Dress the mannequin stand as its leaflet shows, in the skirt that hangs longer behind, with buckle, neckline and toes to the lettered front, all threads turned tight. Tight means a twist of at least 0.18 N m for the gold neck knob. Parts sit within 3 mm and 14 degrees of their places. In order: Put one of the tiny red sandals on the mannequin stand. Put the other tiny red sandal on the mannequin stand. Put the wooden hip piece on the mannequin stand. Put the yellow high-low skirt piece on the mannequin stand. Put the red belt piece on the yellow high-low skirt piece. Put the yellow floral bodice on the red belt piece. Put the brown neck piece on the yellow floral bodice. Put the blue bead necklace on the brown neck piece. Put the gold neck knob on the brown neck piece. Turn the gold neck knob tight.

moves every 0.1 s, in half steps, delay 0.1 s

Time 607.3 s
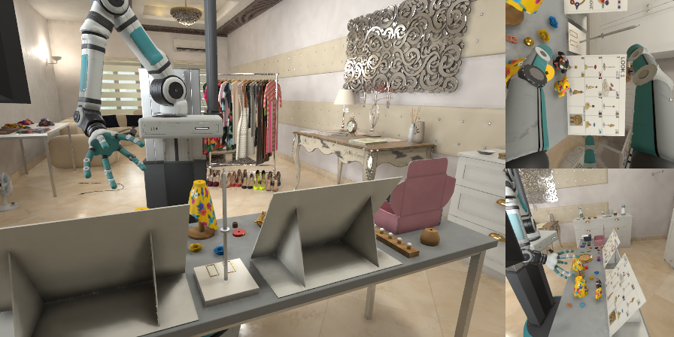C514 R396550468563550441450467420158t500410647i585472647m553573647r447573647l415472647e377421525

hold
R500502500501498503500t500504500i496501500m498497500r502497500l504501500
R496504499504494506500t500507500i493502500m496494500r504494500l507502500
R494508500509490510500t500510500i491503500m494492500r506492500l509503500
R492514499513486516500t500510500i491503500m494492500r506492500l509503500
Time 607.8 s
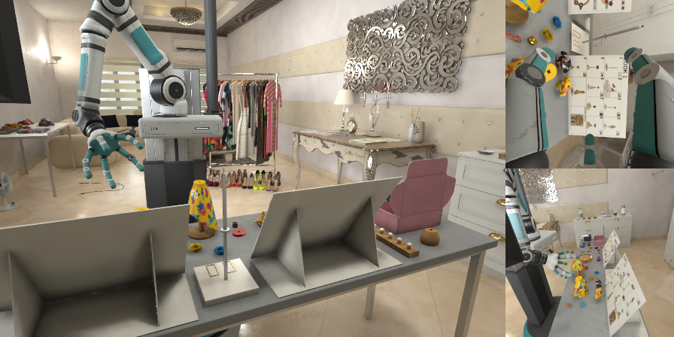C514 R396551468563554444454468417152t500416647i580474647m549568647r451568647l420474647e377420525

R491518496515482523500t500508500i490503500m494492500r506492500l510503500
R490520494516482525500t500506500i490503500m494492500r506492500l510503500
R489522496516482525500t500505500i490504500m494491500r506491500l510504500
R489522496515482527500t500506500i490504500m494491500r506491500l510504500
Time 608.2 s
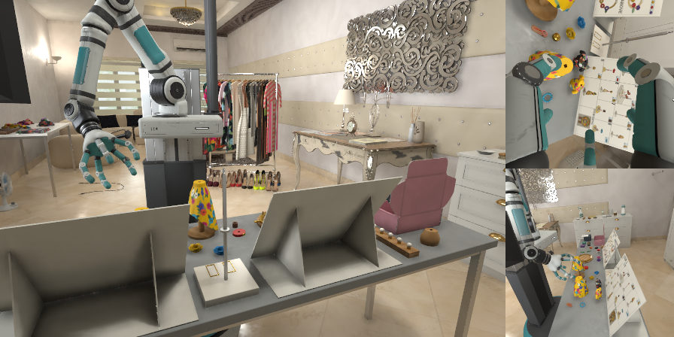C514 R394556467559569459470472409128t500427647i567478647m542558647r458558647l433478647e381419525

R487522495514482529500t500507500i490504500m494491500r506491500l510504500
R489522496513484528500t500508500i490503500m493491500r507491500l510503500
R489522496512484530500t500508500i489503500m493491500r507491500l511503500
R489522496511484532500t500508500i489503500m493491500r507491500l511503500
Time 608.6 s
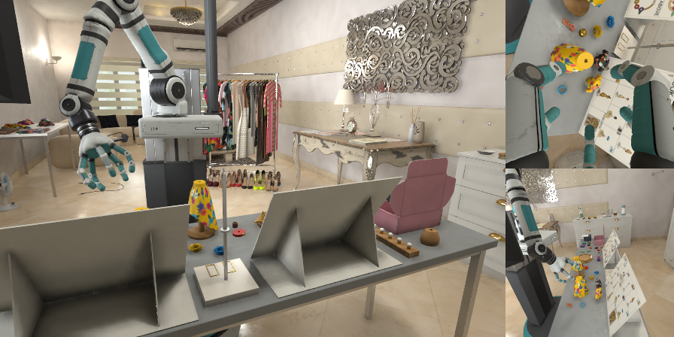C514 R391561466547584474488477403104t500436647i555482647m534547647r466547647l445482647e386418522

R489524496509486531500t500508500i489504500m493491500r507491500l511504500
R486526497507486533500t500508500i489504500m493491500r507491500l511504500
R486528497505486532500t500509500i489504500m493491500r507491500l511504500
R486530497504486534500t500510500i489503500m493490500r507490500l511503500
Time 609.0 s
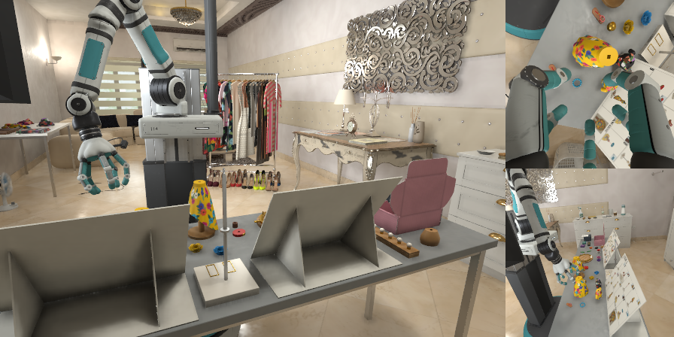C514 R387567465528595484505482402079t500446647i542487647m526536647r474536647l458487647e391418519

R484534496501486535500t500511500i489503500m493490500r507490500l511503500
R484536496498486533500t500511499i489504499m493490499r507490499l511504499
R484534496494486528500t500511499i494502499m496495499r504495499l506502499
R486534499491490522500t500511500i494502500m497495500r503495500l506502500
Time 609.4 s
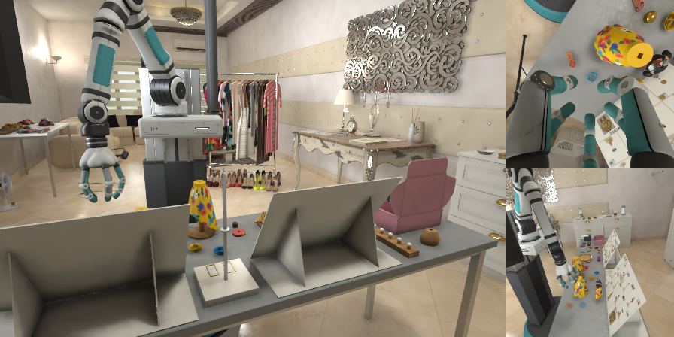C514 R383575464505599486519485403051t500459647i529491647m518524647r482524647l471491647e394421514

R483534500490492520500t500511500i495501500m498496500r502496500l505501500
R484536502492490516500t500508500i498500500m499499500r501499500l502500500
R485542505496490511500t500503499i493502498m495494498r505494498l507502498
R485548511503488503500t500501500i499501500m499499500r501499500l501501500
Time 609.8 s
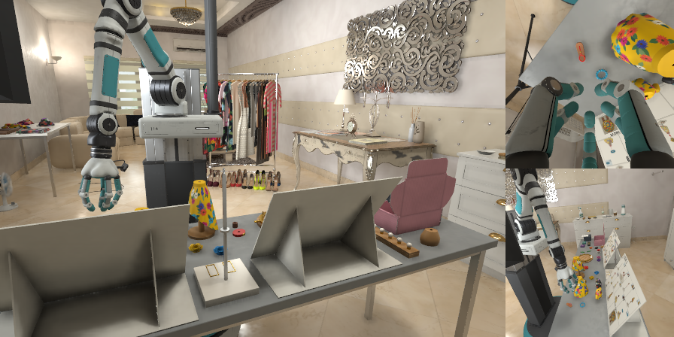C514 R379583463494598480529483406038t500472646i525492647m515521647r485521647l475492647e394425508

R489548517516484498500t500503500
R492542520524482494500t500504499i496501498m498497498r502497498l504501498
R494536521524484494500t500500501i501500500m501501500r499501500l499500500
R495528517519488495500t500499500i500499500m501500500r499500500l500499500
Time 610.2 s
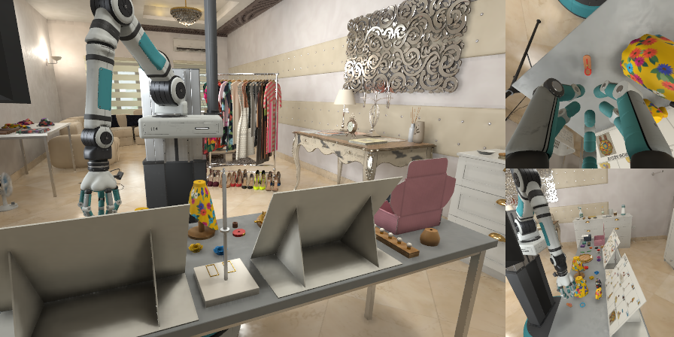C514 R378594467497600492540494409031t500475646i521493645m513518645r487518645l479493645e390433500

R498518512512492496500t500501500i503499501m502502501r498502501l497499501
R500510506507496498500t500502500
hold
hold
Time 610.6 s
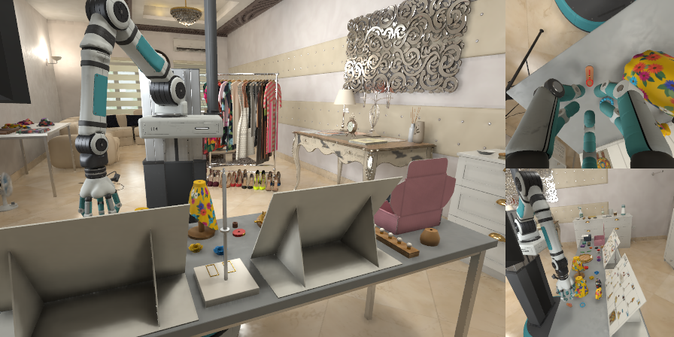C514 R377598469500600500544500410033t500475646i524492646m515520646r485520646l476492646e388437497

hold
R499498502
hold
R499496504
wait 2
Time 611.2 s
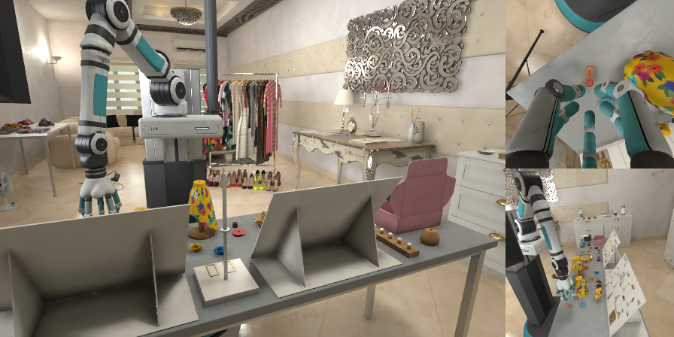C514 R377597469500600500544500410033t500475647i524492646m515520646r485520646l476492646e388437497

hold
R499520502500498500500
R499540502
R500556500
R500562500
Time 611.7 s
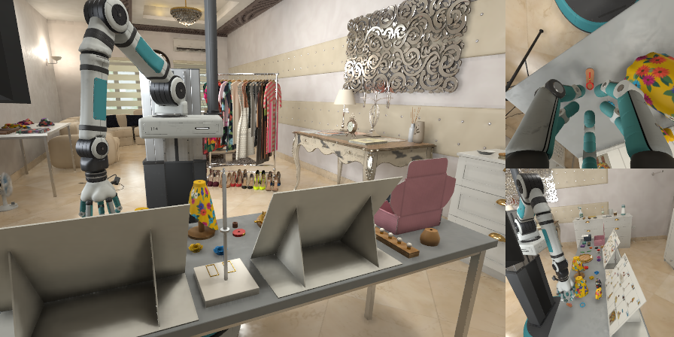C514 R377602469500600501545501411033t500475647i524492646m515520646r485520646l476492646e387441494

R501558503498498499500
R499546502
R499530502
R501520503
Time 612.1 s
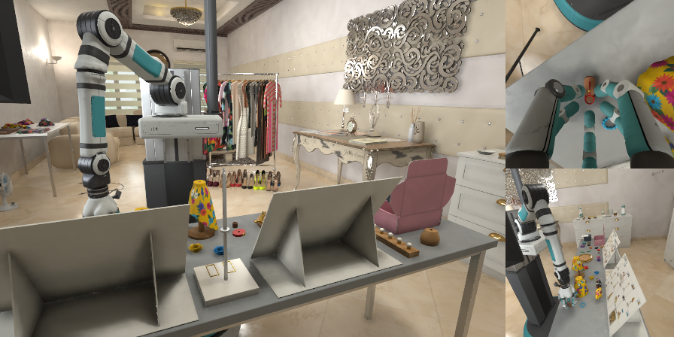C514 R377614469500600500546500411033t500475647i524492646m515520646r485520646l476492646e384452488

hold
R499502502
hold
hold
Rt500502500i499500500m499500500r501500500l501500500
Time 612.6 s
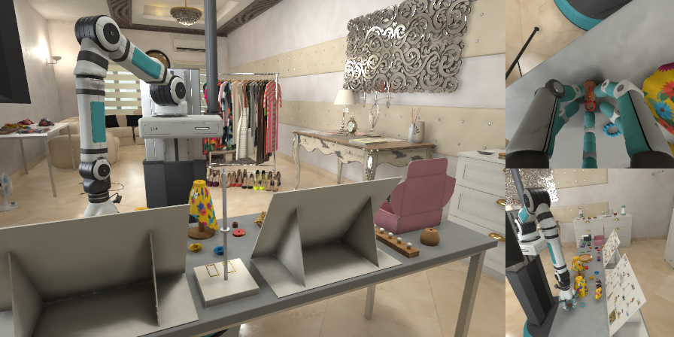C514 R377617469500600500546500411033t500475647i524492646m515520646r485520646l476492646e383455487

Rt500505500i496501500m497497500r503497500l504501500
Rt500505500
Rt500505500i499501500m498497500r502496500l504502500
Rt500505500i501499500m498496500r502496500l504502500
Rt500506500m498496500r502496500l504502500
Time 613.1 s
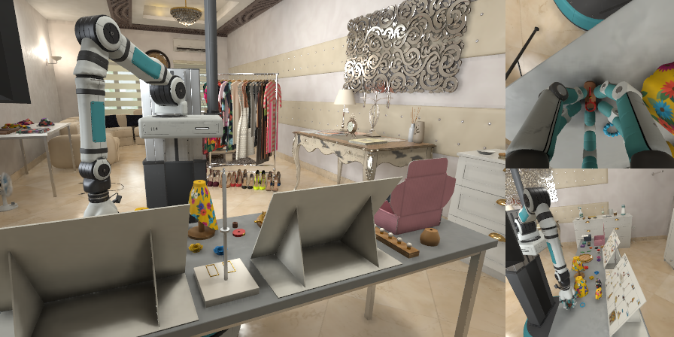C514 R377617469500600500546500411025t500480647i522494647m512517646r488517646l480493646e383454487

Rt500506499m497496500r500501500l504501500
Rt500502499m498498500r499501500l505501500
Rm500501500l505501500
Rm500500499l505502500
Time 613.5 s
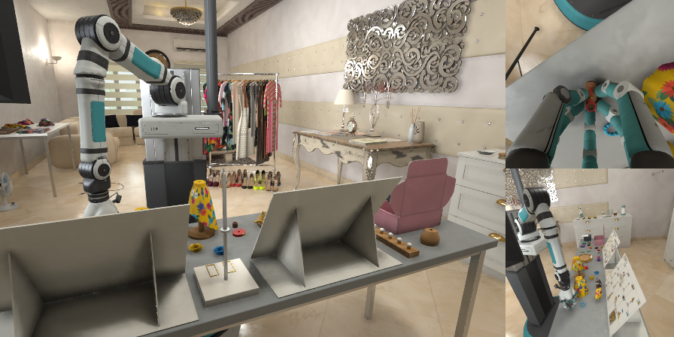C514 R377617469500600500546500411022t500483648i524493647m511515647r488517647l484495647e383454487

Rl505502500
Rt500502499i498499499m499498499r501499499l501501499
Rt500505497i493501497m496494497r504495497l505502496
Rt500508496i489502495m493491495r506491495l509503494
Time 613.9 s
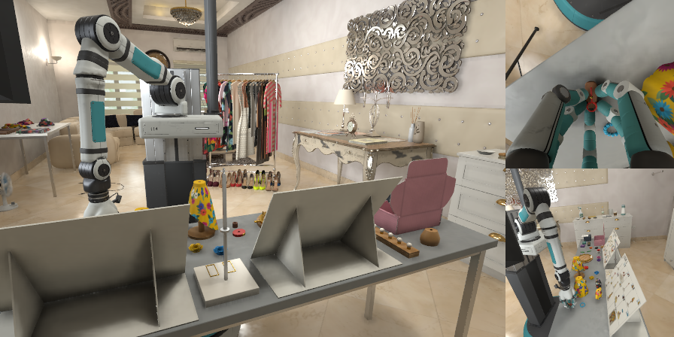C514 R377617469500600500546500411022t500483647i525493647m512515647r488517647l488496647e383454487

hold
Rr505494497l508503496
Ri491498497l507504496
Ri491497497
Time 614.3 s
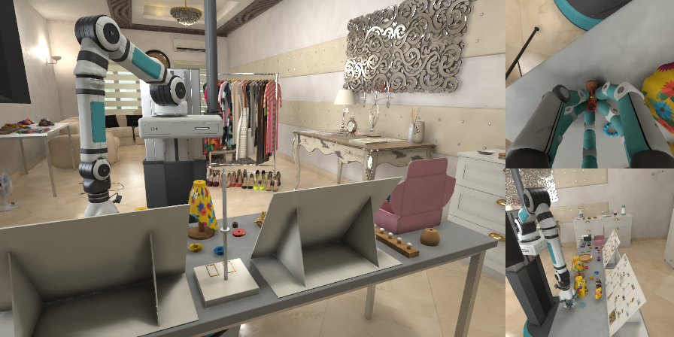C514 R377617469500600500546500411018t500484646i523496646m511513646r489514645l489495646e383455487

hold
R499496502i491495497m492494495l506505495
R499482502
R502466501
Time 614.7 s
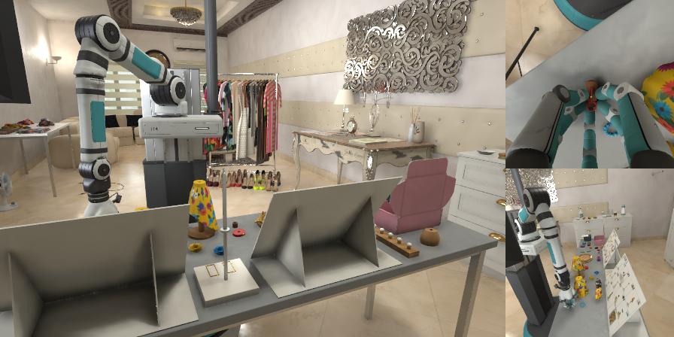C514 R377617469500600500546500411018t500484647i522496646m512513646r490514646l489495646e383454487

R507446492500498500500i491494497r504496497l506506496
R515432482500496500500
R530428460497494501500
R543430444497490501500
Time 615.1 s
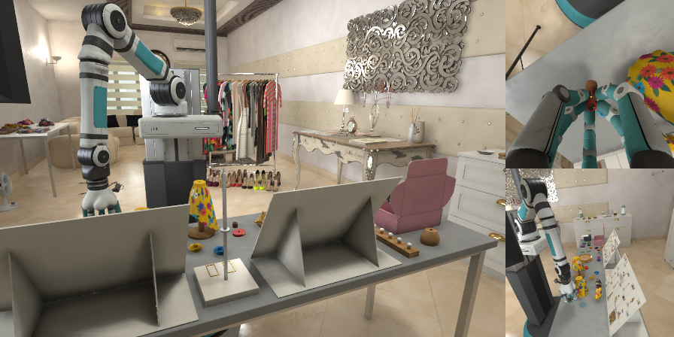C514 R379604466500600499547499412018t500484647i522496646m512513646r490514645l489495646e387445491

R551432434496488500500
R555436436496488500500
R566446442496486500500
R578458449496484500500m491495495
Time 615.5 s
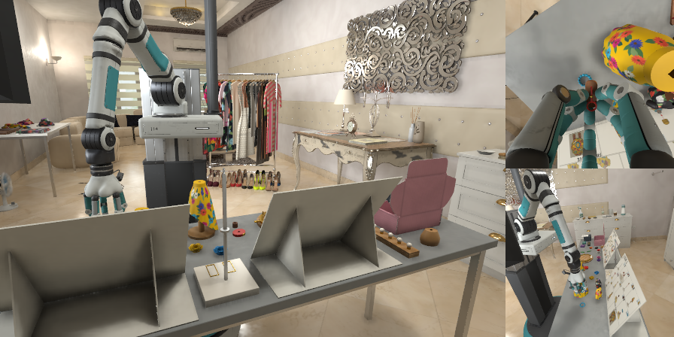C514 R391590452499600496555497417018t500484647i522496646m512513646r490514645l489495646e398436495

R593476461496480499500
R599492472496478499500
R603508484496476499500l505507496
R604516491496476499500
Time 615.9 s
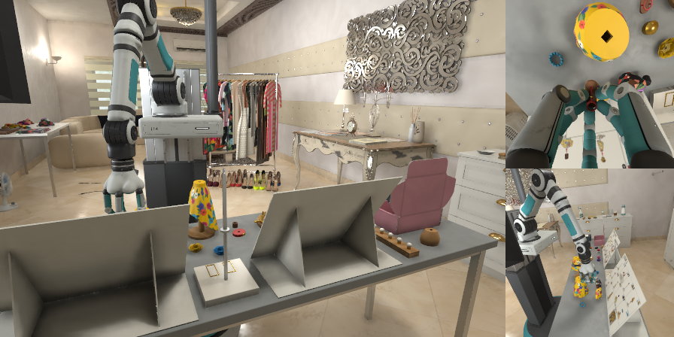C514 R412586444499600494567496426018t500484647i522496646m511513646r490514645l489495646e410434496

R605520496496476499500
R603522499498476499500
R602522497498476499500
R602522497497478497500
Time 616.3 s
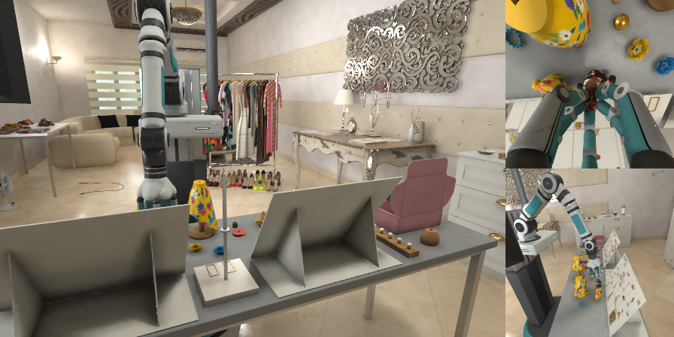C514 R435591442500600492580495440018t500484647i522496646m511513646r490514645l489496646e424437493

R602522497496484499500
R601526499495488502500
R601530499492494503500t500508496m490495495
R600530498490502503500
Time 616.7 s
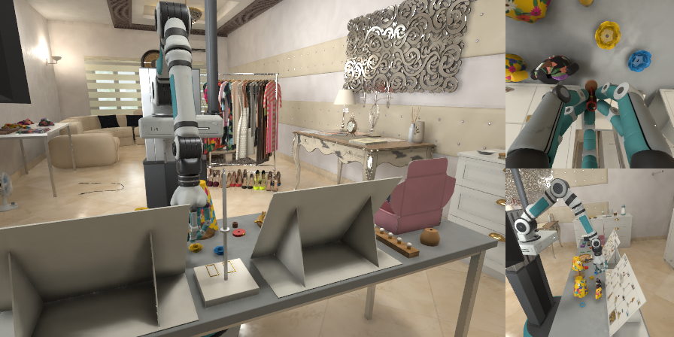C514 R458597441500599489586494450018t500484647i522496646m511513646r490514645l489496646e438444492

R594530496490506503500
R585532490490506503500
R563532475493504502500
R539528461496502500500
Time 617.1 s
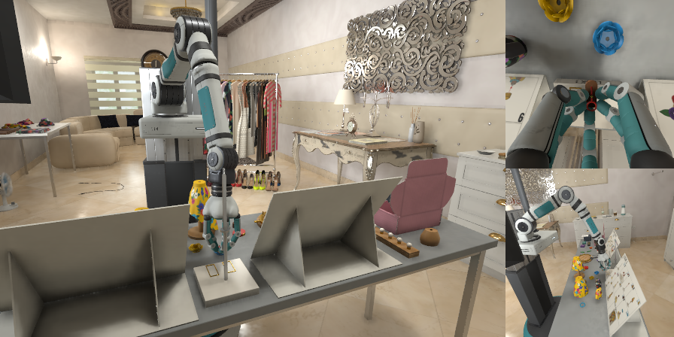C514 R478605439497598483585494447018t500484646i522497646m511514646r490514645l489496646e452453493

R521520463
R511514472
R504506484
hold
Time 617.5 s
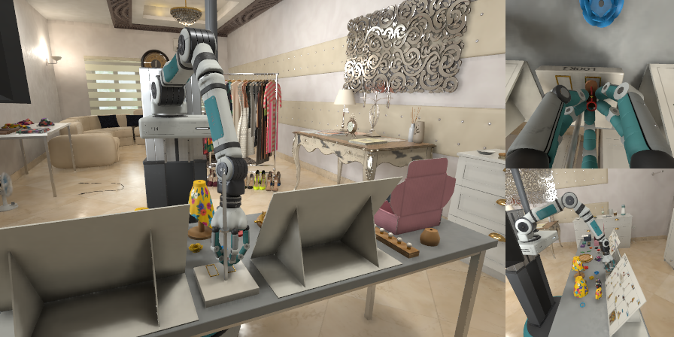C514 R483609431496598482584493447018t500484646i522497646m511514646r490514645l489496646e455462490

hold
hold
Rm490495495r505497498l505507497
hold
R497500501i492494497m491495495r504498498l503506497
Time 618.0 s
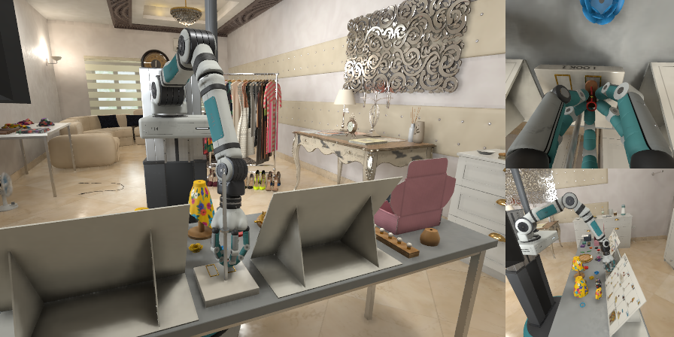C514 R483609431496598482584493447018t500484646i522497646m511514646r490514646l489496646e455462490

R498502499499498502500t500507496i493494498m492496496r503498498l503505497
R498504499t500506497i494494499r503499499l502504498
R497506501i495494499m493497497r502499499
R497506501t500505497
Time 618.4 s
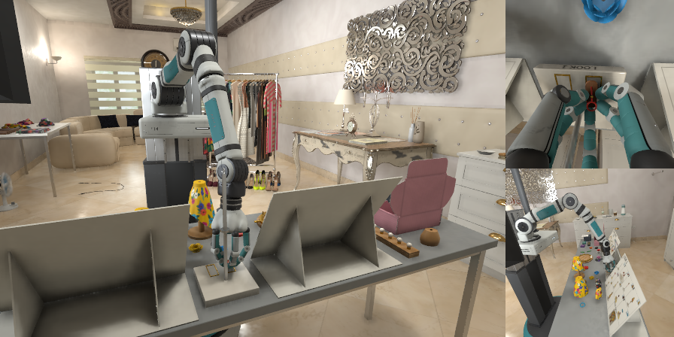C514 R483610431496598481585494448019t500484646i522497646m511514646r489515646l488496646e456463490

R497504501r502499499
R497504501t500504498m494496497
Rt500503499i495497498m496495497r502496498l504501498
R497504503
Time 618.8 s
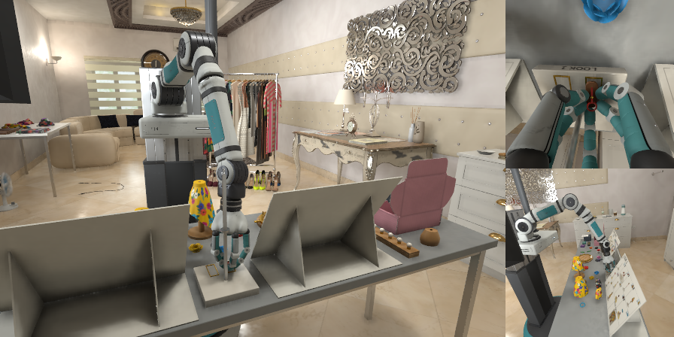C514 R483611430496598481585494448020t500484646i523497646m511515647r489516646l488497646e456464490

hold
Rm496496497r503497498
hold
hold
R497498503
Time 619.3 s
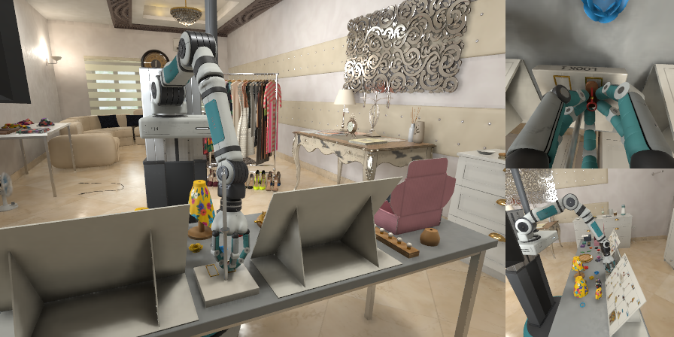C514 R483611430496598481585494448020t500485646i523497646m511515647r489516646l489496646e456464490

R497494503
hold
R497496503
R497498503
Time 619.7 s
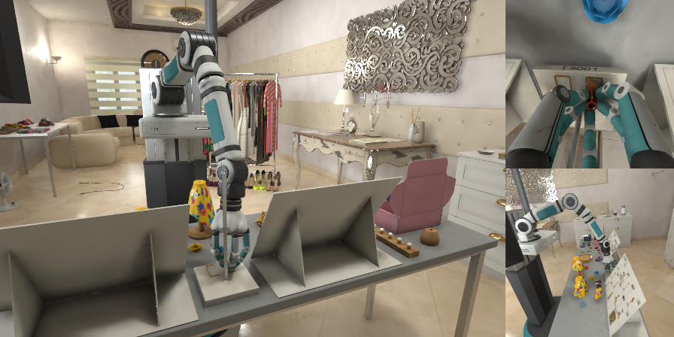C514 R483611431496598481585494448019t500484646i523496646m511514646r489515646l489495646e456464490

R497500503
R499504504
R499506504
hold
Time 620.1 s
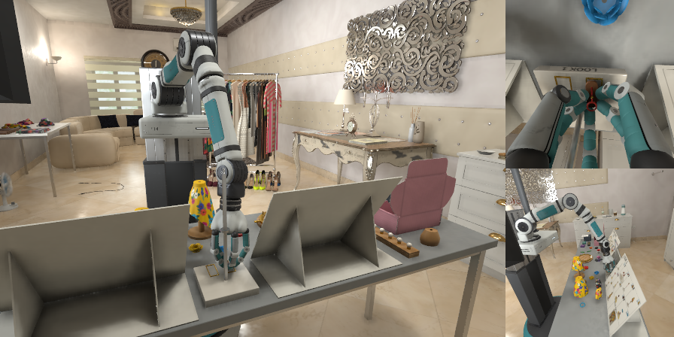C514 R483611431496598481585494447019t500484646i523496646m512514646r489515646l489496646e456464490

R497504501
hold
hold
Ri496498499m496496498r502497498
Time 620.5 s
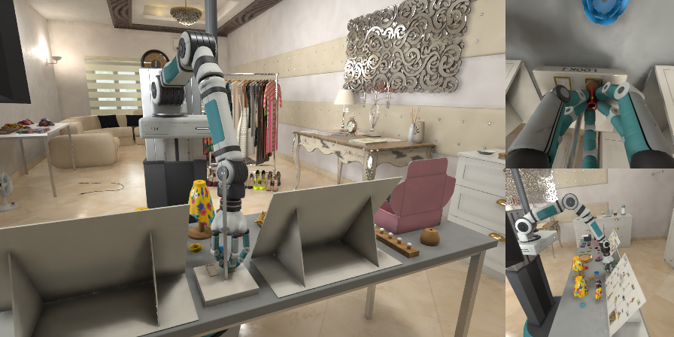C514 R483611431496598481585494448019t500484646i523497646m512514647r489516646l489496646e456464490

Rt500500499i497498499m498498498r501499499l499500499
Rt500495500i499497500m500502499r498502500l493498500
Rt500492501i500496501m502505500r497504501l489497501
Rt500491501m503505500l490497501
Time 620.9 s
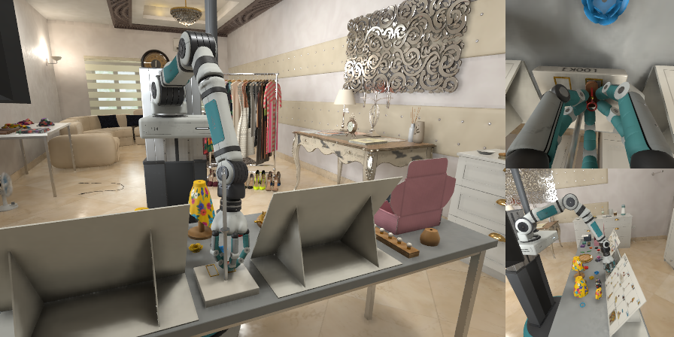C514 R483612431496598481585494448021t500483646i523496645m512515646r488516646l487495645e456464490

Rt500492501i501495502
Rr499501500
Rt500499500i502494502
R497498503t500502500i503494502
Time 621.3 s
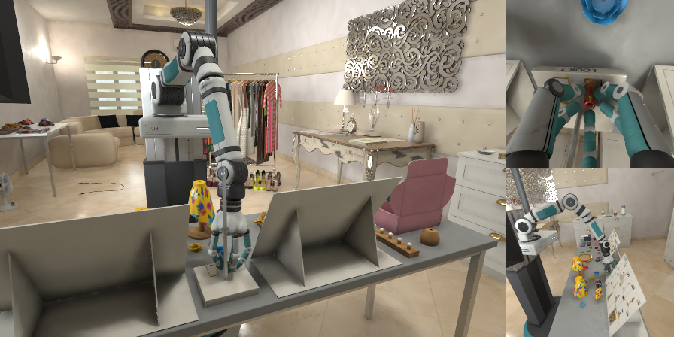C514 R483612431496598481585494448034t500474647i521495645m514520646r486519647l477492646e456464490

R497482507
R497464514i504495502
R491454529
R484456541i500501500
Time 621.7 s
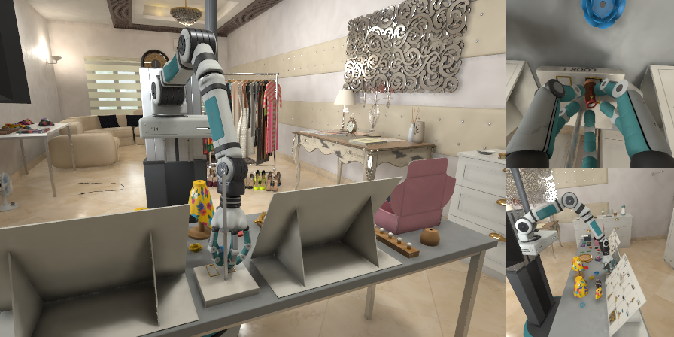C514 R482608432496598481585494447033t500475647i524490647m515520646r486520647l477492646e455461491

R485466539501500498500i499503499
R488478530
R492488514
R496496505i499501500
